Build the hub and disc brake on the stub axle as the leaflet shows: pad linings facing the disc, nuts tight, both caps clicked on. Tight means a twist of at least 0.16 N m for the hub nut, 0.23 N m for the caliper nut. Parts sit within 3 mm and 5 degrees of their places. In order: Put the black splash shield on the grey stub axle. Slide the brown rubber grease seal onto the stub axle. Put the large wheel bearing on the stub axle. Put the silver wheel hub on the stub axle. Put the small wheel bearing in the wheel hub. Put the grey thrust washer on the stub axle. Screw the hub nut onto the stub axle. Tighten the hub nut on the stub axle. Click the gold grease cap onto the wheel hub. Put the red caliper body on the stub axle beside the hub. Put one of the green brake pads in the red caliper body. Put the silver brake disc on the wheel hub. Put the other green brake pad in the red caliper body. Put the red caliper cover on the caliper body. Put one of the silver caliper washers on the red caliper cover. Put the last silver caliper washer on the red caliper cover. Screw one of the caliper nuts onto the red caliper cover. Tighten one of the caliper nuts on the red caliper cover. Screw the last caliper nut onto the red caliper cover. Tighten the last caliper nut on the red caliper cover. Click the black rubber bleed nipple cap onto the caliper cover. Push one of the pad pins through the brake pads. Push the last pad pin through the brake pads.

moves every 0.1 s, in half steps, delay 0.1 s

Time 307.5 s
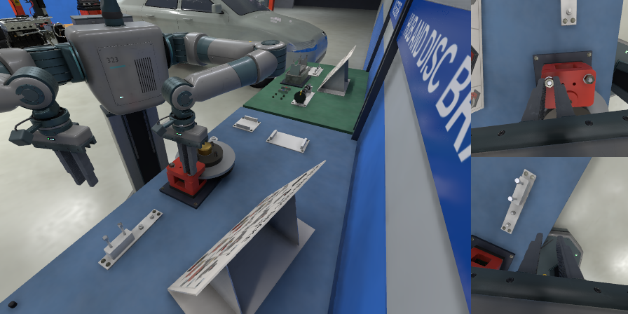C538 R401611358500600500401500515028e321543329 L467622384500600500409500541031e530546440

hold
hold
hold
L499498504500472500500
L499500502500430500500e500496500
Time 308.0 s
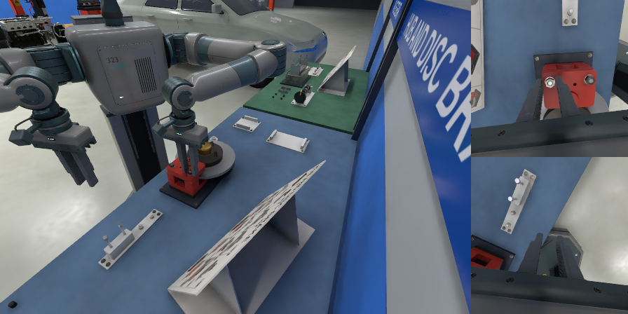C538 R401611358500600500401500515028e321543329 L467622384500600500408500538026e530546440

L499500502500388500500
L499498502500364500500
L499498502500354500500e500494500
L501498503500352500500
L501498503500352500500
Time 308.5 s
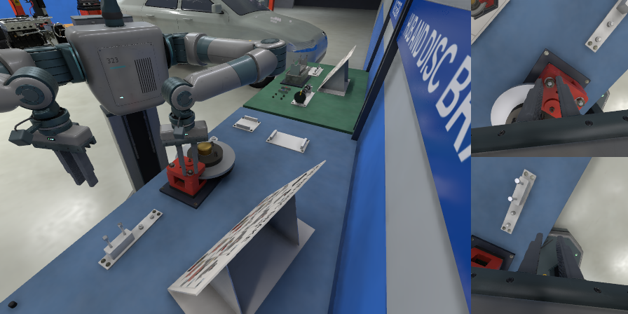C538 R401610358500600500401500515028e321543329 L467622384500600500410500456026e530544439

L501498504500352500500e498490499
L501498504500352500500
L501498504500350500500
L499498502498350499500
L499498502498350499500
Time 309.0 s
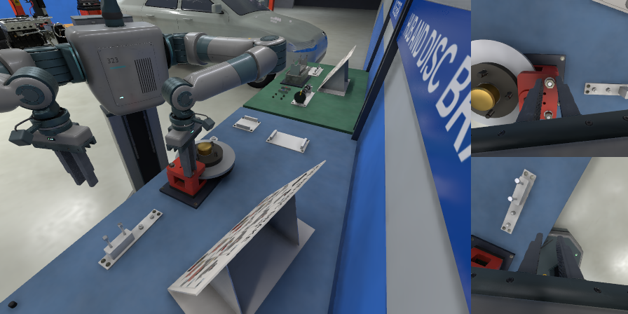C538 R401611358500600500401500515028e321544329 L467622384500600501489501401026e530543439

L499498502498352499500e498490499
L499498502500352500500
L499498502500352500500
L501498504500350500500
L501498504498350499500
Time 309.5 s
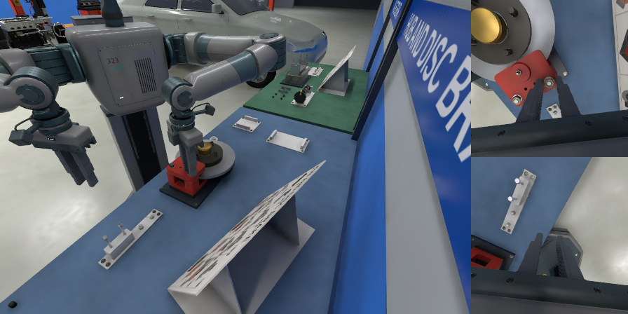C538 R401611358500600500401500515028e321544329 L467622384500600501578500437026e529541439

L501498503498350499500e498492499
L499498502498352499500
L499498502500352500500e498488499
L499498502500352500500
L501500503500350500500
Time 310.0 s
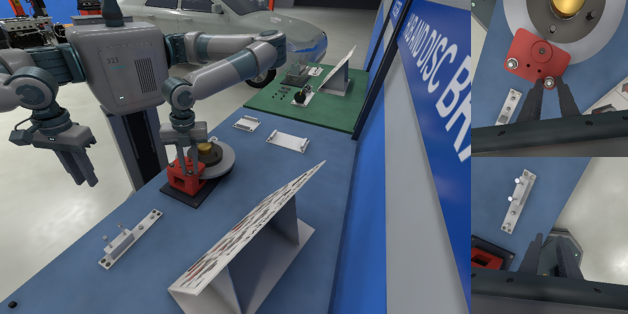C538 R401611358500600500401500515028e321544329 L467622384500600500595500532026e529539439

L501500503500350500500e496486499
L501498504500350500500
L499498504500352500500
L499498504500352500500
L499498502500380500500
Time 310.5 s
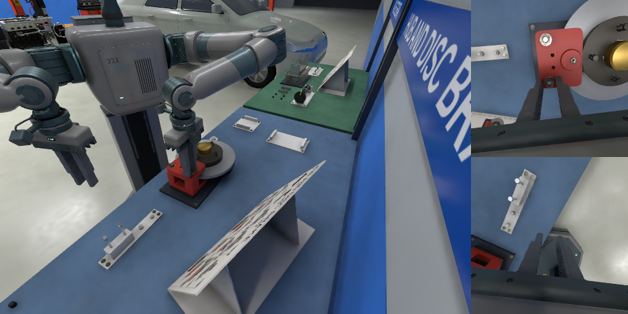C538 R401611358500600500401500515028e321544329 L467622384500600500523500597026e528536439

L499498502500422500500
hold
hold
hold
L501498503500500500474
